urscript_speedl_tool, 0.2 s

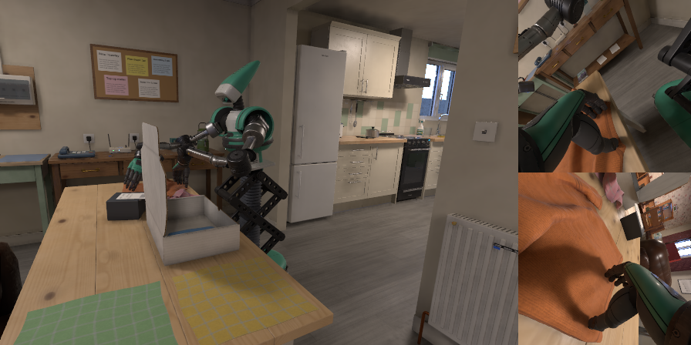R -629 388 1408, -39 91 -13, 38 3 -92, 86, tips 15 -3 124, 20 100 125, 4 96 125, -13 92 122, -27 94 107. L -387 389 1487, 0 100 0, 47 0 -89, 59, tips 15 -10 125, 21 -84 126, 4 -83 125, -12 -78 122, -27 -81 109. Base. Camera 1205, 1 21 98, 100 -3 0

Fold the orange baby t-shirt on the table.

speedl(in_tool([0.000, 0.000, 0.000, 0.00, 0.00, 0.00]), a=5) # right
rq_move(32) # right
set_thumb([0.000, 0.000, 0.000]) # right
set_index([-0.003, -0.005, -0.006]) # right
set_middle([0.000, 0.000, 0.000]) # right
set_ring([0.000, 0.000, 0.000]) # right
set_little([0.000, 0.000, 0.000]) # right
speedl(in_tool([0.000, 0.000, 0.000, 0.00, 0.00, 0.00]), a=5) # left
rq_move(99) # left
set_thumb([0.000, 0.000, 0.000]) # left
set_index([0.000, 0.000, 0.000]) # left
set_middle([0.000, 0.000, 0.000]) # left
set_ring([0.000, 0.000, 0.000]) # left
set_little([0.000, 0.000, 0.000]) # left
set_base([0.000, 0.000, 0.00])
